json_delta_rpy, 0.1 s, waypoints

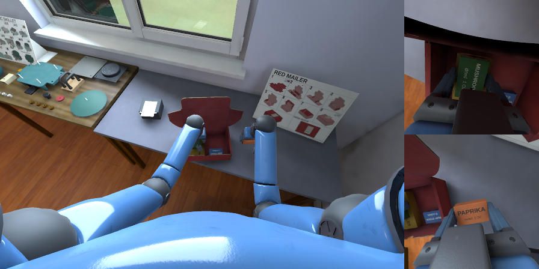R 507 -257 122, 28 0 -96, -1 -100 0, 70. L 547 10 50, 17 0 -99, -1 -100 0, 70. Base. Head -2 59. Camera 97 -4 867, 51 -2 -86, -4 -100 0

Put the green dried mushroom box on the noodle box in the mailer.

{"right": {"position": {"x": 11.6, "y": 48.5, "z": 0.8}, "rotation": {"roll": 0.0, "pitch": -1.2, "yaw": 0.5}, "grip": 0.73}, "left": {"position": {"x": 0.2, "y": 1.0, "z": 11.7}, "rotation": {"roll": -0.1, "pitch": -0.1, "yaw": 0.0}}, "base": {"forward": 0.2, "left": 0.0, "turn_left": 0.0}, "head": {"pan": -0.4, "tilt": 0.2}}
